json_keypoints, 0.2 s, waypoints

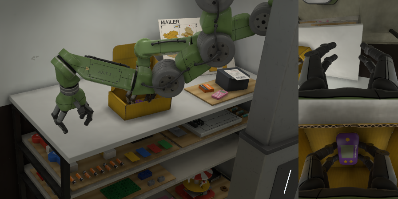R 510 121 18, 0 -1 -100, -1 100 -1, 48, tips 19 -33 146, 18 32 146, -18 31 146, -18 -33 146. L 349 498 110, 21 -17 -96, 3 99 -17, 59, tips 19 37 146, 18 -38 146, -18 -38 146, -18 38 146. Base. Camera -764 979 826, 73 -51 -45, -54 -84 8
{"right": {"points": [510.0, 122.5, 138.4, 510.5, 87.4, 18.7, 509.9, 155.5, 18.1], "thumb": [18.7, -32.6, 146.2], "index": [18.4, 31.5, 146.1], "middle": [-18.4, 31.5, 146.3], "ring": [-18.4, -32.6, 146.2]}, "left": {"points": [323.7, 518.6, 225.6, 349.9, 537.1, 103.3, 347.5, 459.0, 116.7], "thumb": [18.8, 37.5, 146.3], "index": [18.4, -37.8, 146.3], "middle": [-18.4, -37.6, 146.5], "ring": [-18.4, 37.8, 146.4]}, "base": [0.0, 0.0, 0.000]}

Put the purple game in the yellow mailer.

{"right": {"points": [509.7, 122.5, 137.8, 510.2, 84.9, 18.2, 509.6, 157.6, 17.4], "thumb": [18.7, -35.0, 146.2], "index": [18.4, 34.5, 146.2], "middle": [-18.4, 34.5, 146.5], "ring": [-18.4, -34.9, 146.3]}, "left": {"points": [323.7, 518.4, 225.6, 349.9, 537.2, 103.4, 347.5, 458.8, 116.7], "thumb": [18.8, 37.6, 146.3], "index": [18.4, -38.0, 146.3], "middle": [-18.4, -37.9, 146.5], "ring": [-18.4, 38.1, 146.5]}, "base": [0.1, 0.2, 0.000]}
